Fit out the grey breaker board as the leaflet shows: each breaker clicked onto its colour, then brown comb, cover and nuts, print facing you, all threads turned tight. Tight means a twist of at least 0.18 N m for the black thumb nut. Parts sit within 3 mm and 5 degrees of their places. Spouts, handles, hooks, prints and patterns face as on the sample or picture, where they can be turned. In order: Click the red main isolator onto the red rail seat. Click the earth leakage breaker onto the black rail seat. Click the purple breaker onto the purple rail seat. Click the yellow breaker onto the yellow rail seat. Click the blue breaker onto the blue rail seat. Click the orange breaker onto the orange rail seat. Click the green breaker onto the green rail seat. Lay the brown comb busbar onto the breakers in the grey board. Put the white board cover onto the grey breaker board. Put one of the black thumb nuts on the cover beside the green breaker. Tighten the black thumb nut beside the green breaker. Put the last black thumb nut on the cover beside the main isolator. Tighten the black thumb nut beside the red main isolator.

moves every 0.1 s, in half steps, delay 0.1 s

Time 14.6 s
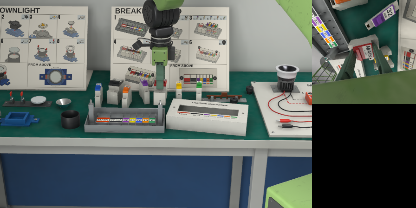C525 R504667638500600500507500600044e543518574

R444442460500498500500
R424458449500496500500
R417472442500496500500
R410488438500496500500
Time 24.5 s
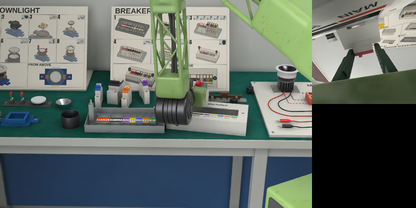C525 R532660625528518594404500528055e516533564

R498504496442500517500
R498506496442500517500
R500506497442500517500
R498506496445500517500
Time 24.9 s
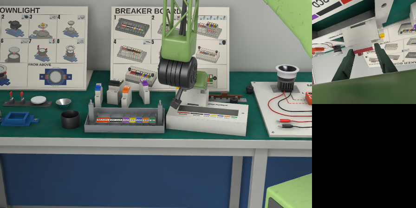C525 R532661624523557578404500528055e530511559

R498506496452500515500
R497506497458500512500
R497506497463500509500
R499504499472500509500
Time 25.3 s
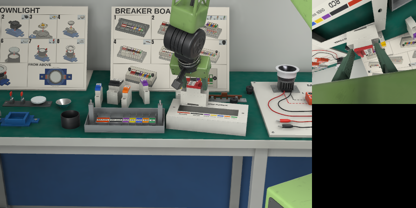C525 R532662623516583553404500528055e543500559

R500504497476500508500
R500504497479500508500
R500504500483500506500
R501502499485500505500
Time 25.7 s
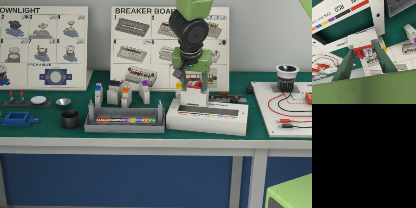C525 R532663623511592537404500529055e549498561

R500502497486500503500
R500502497486500503500
R500504497485500505500
R500504500485500505500
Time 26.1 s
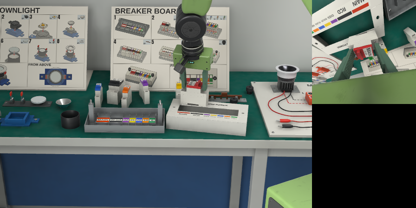C525 R532663623508596527404500529055e552498562

R500502500485500505500
R500502497482500505500
R500504497480500506500
R500504497480500506500
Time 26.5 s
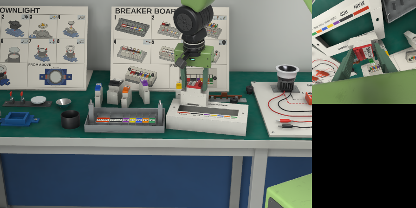C525 R532664623505599515404500529055e555499565

R499504499480500506500
R499502499483498506500
hold
hold
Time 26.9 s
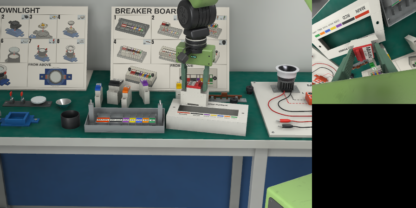C525 R532665622501600501404500528055e558501569

hold
hold
R499500499500502500478
hold
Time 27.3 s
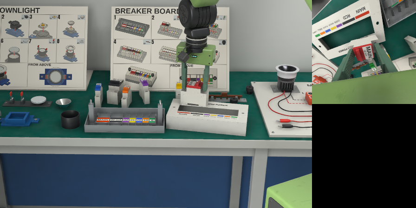C525 R532664622500600501404500528055e558502569

hold
hold
hold
hold
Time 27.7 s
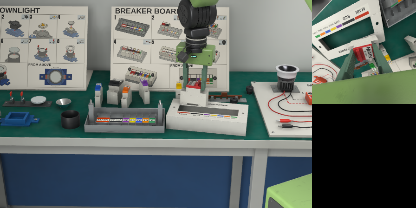C525 R531664622500600501404500529044e558502569

R500496500
R500482500
R499464499
R489456497500506500500
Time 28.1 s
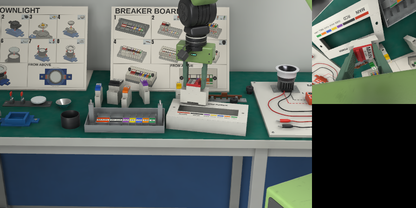C525 R531662622500600501404500529044e558501568

R470456494499516499500
R439464489499530499500
R413472484500544500500
R395486480500554500500
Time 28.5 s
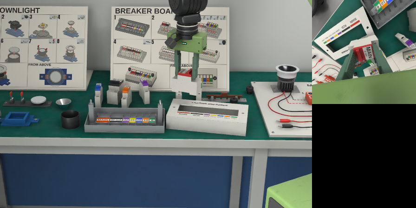C525 R522653620501600500410501544044e556496563

R389494477500558500500
R386502477501558501500
R388506478501558501500
R388510478499558501500
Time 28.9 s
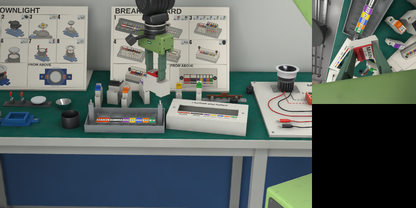C525 R498652616501600500437500578044e542498557

R389516477499558501500
R389520477501558501500
R395528477500556500500
R408534481500548500500
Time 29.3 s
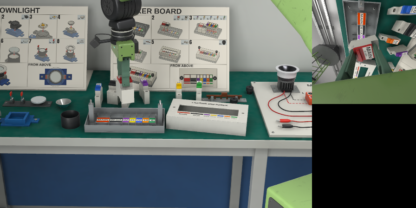C525 R474656611501600500475500597044e527506553

R428540486501540501500
R456542491501524501500
R480538495499510501500
R494524500499504501500
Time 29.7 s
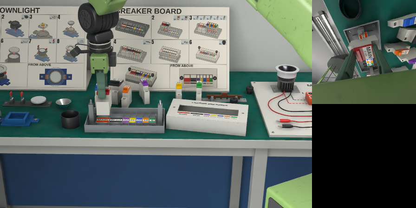C525 R461665608501600500499500600044e516516551

R500510500
R500502500
hold
R500500500
hold
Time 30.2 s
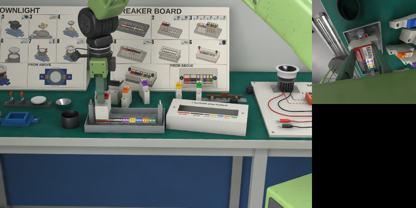C525 R461667608500600500501500600044e515518552

R500502500
R496508502
R494516503
R496520502
R500520500
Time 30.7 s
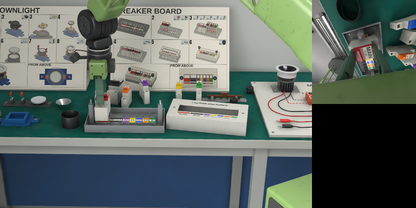C525 R460669608500600499501501600044e514520553

R500520500
R500522500
R500524500
R500526500
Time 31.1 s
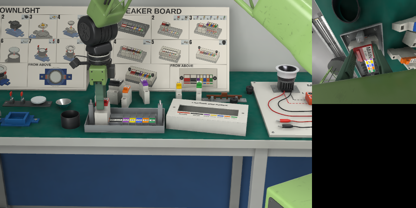C525 R460674608500600499501501600044e513523554

R500534500
R500544500
R500546500
R500542500
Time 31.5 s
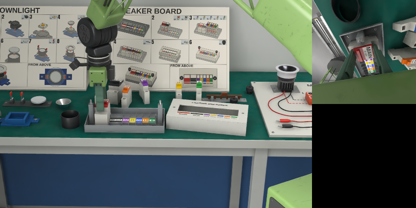C525 R460674608500600500501500600044e512524555

R500524500
R500508500
R500504500
hold
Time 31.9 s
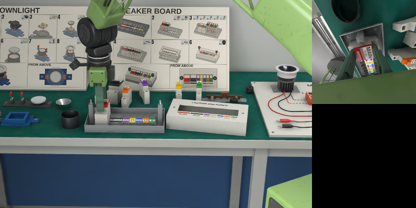C525 R460674608500600500501500600044e513524554

hold
R500502500499500501511
hold
R500500500
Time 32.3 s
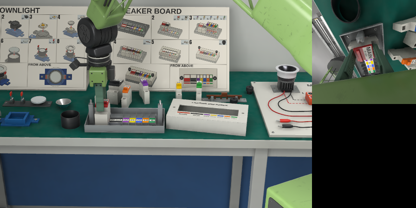C525 R460674608500600500501500600053e513523554

R500494500
R500482500
R500470503
R502454507
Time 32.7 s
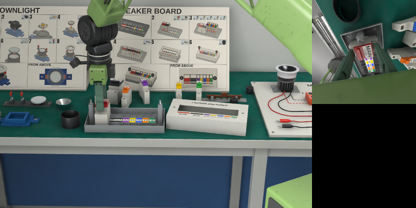C525 R460672608500600500501500600055e513522554

R503446517500502500500
R507448545500508500500
R512460575500512500500
R516478599500516500500
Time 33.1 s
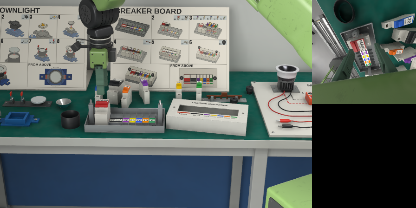C525 R461661615500600500504500600055e517517554

R518488609501518499500
R518500611501518499500
R517510607500518500500
R515518594500516500500
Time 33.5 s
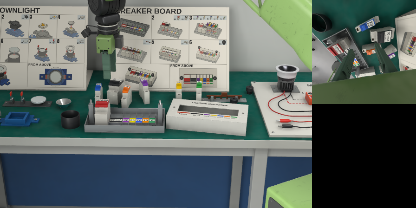C525 R465659638500600500517500598055e522525564

R510524573501512501500
R507532545
R503532523501502501500
R502524507501502499500
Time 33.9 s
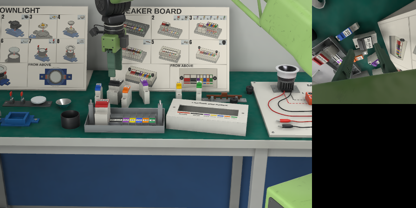C525 R467665652500600500524500597055e525537573

R500512503
hold
hold
hold
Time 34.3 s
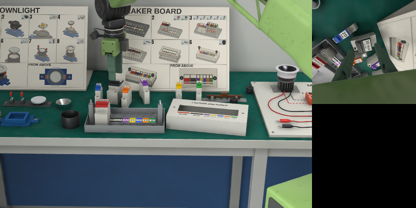C525 R467667652501600500525500597055e524540575

hold
R500514500
R500526500499500501500
R500536500
R500534500
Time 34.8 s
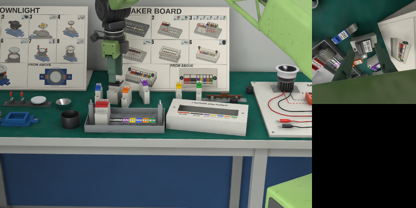C525 R467670652500600500525500597055e524542575

R500526500
R500516500
R500508500
hold
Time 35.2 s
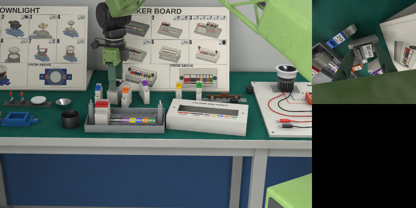C525 R467675652500600500525500597055e523546576

hold
hold
R500500500500500500478
hold
hold
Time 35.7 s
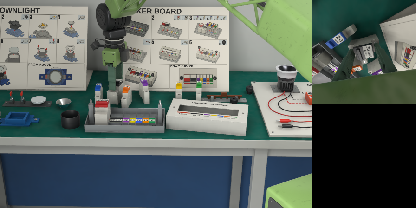C525 R467676652500600500525500597053e523546576

hold
hold
hold
R500492500
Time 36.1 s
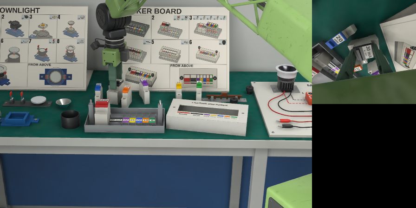C525 R467676652500600499525501597045e523546577

R500478500
R501456496
R503434489500498500500
R504422470500494500500
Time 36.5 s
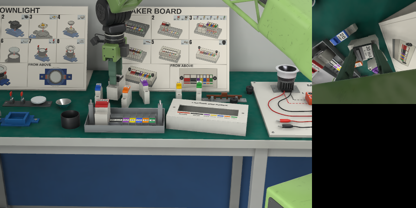C525 R467670652500600500525500597044e524543575

R506422445500492500500
R507432423500488500500
R508444411500486500500
R509460404500484500500
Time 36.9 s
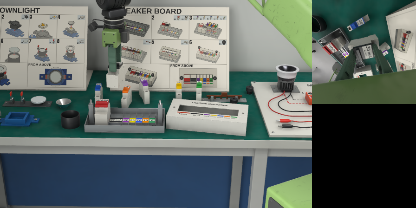C525 R468655639499600500518500598044e526525567

R508472399499484499500
R508484399499484499500
R508498408500484500500
R508512425500488500500
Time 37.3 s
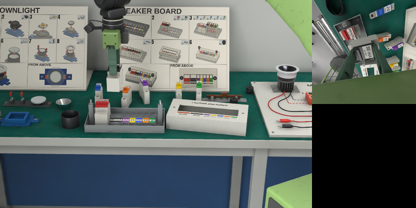C525 R470650618500600500506500600044e526509555

R506528448499492499500
R502546472499494499500
R500558489
R500560497
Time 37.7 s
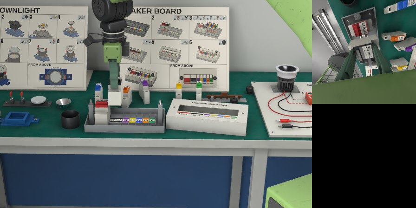C525 R471657608500600500500500600044e524507550

R500550500
R500532500
R500518500
hold
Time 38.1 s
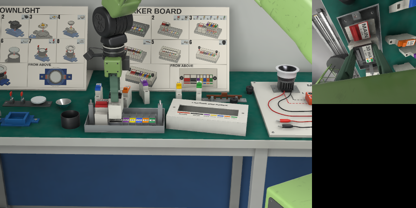C525 R471667608500600500500500600044e521514554

hold
R500498500
hold
hold
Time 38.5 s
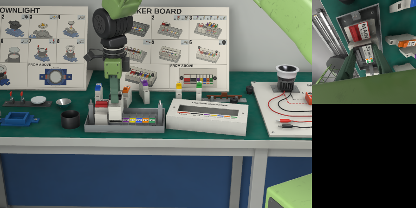C525 R471668608500600500500500600044e520514554

R499506501
R497514503
R499520501
R500520500
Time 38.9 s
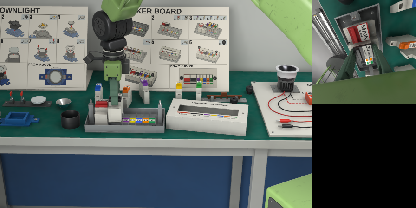C525 R471670608500600500500500600044e520516555

R500520500
R500520500
R501520499
R500524500
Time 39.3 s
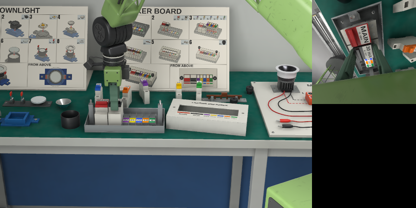C525 R471674608500600500500500600044e518519556

R500534500
R500544500
R500546500
R500544500
R500526500
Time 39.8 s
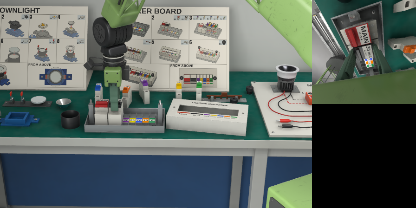C525 R471674608500600499500501600044e518520557

R500508500
R500504500
hold
hold
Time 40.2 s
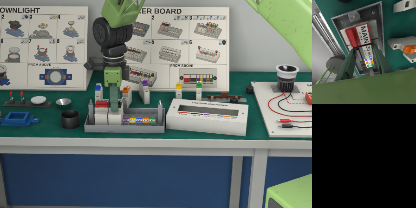C525 R471674608500600499500501600044e518519556

R500504500503500500510
hold
R500502500
R500496500
R500484500
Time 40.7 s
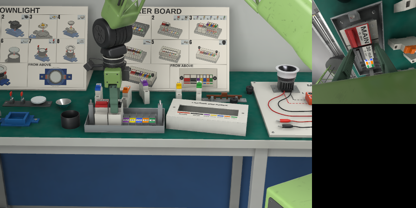C525 R471675608500600500500500600055e518519556

R501472501
R502458504
R504450510
R513452532500494500500
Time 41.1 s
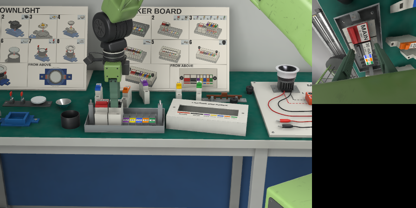C525 R471669608500600501500499600055e520515554

R527458556500490500500
R539472578499486499500
R543482591500484500500
R543492597500484500500
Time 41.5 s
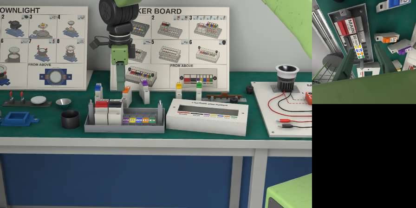C525 R476660619500600500493500600055e527512558

R543500597500484500500
R543506594500484500500
R542512590500484500500
R536518576500486500500
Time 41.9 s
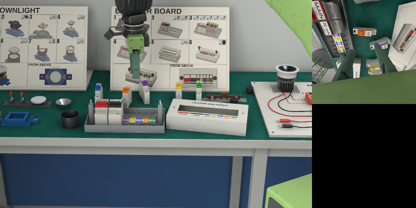C525 R485659640500600500481500598055e534519569

R527524559501490501500
R516528535
R507530515501498499500
R502522504
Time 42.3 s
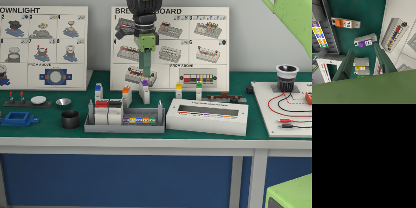C525 R492664653500600500474500597055e539527577

R499512501
R500502500
hold
hold
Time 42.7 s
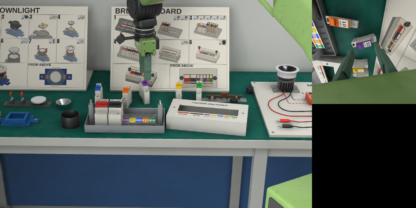C525 R492667653500600500473500596055e538529578

R500512500
R501526501
R500536503
R499536501
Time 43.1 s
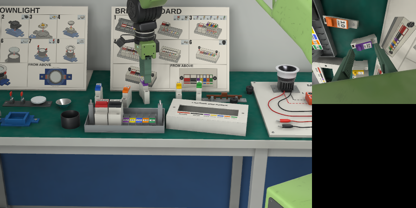C525 R492671654500600500473500596055e538531578

R499528499
R500516500
R500506500
hold
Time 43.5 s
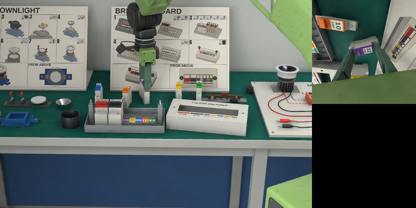C525 R492675654500600500473500596055e536535580

hold
hold
R500500500499498501478
hold
R503500500500500500500
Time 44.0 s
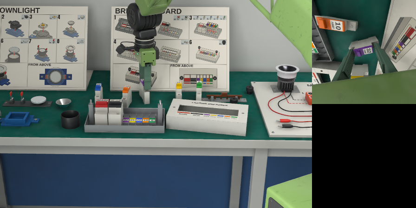C525 R492676654500600500473500596054e537535580

hold
R500500500
hold
R500492500
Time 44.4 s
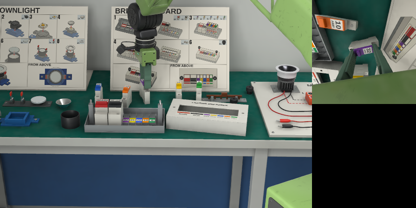C525 R492676654500600500473500596044e537535580

R500478500
R497458494500502500500
R495444485
R492436465500506500500
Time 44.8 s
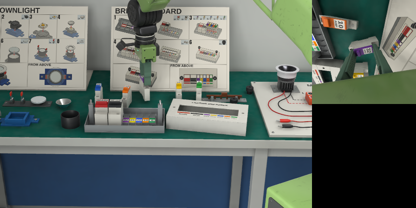C525 R492671653500600500473500596044e537532579

R486436439500510500500
R480442420500514500500
R477450409500516500500
R475458404499516501500
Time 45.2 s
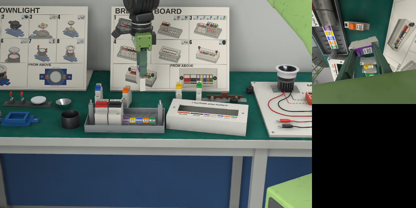C525 R489658641500600501480499598044e537518569

R474466400497518500500
R475478402499518499500
R477492409499516499500
R480504425500512500500
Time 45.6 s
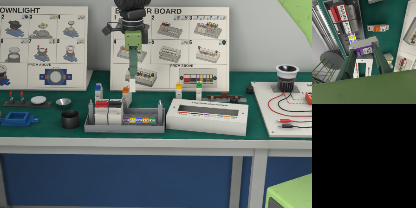C525 R483651620500600500493500600044e533505556

R486522448499508501500
R492542470
R497558489499502499500
R498560496
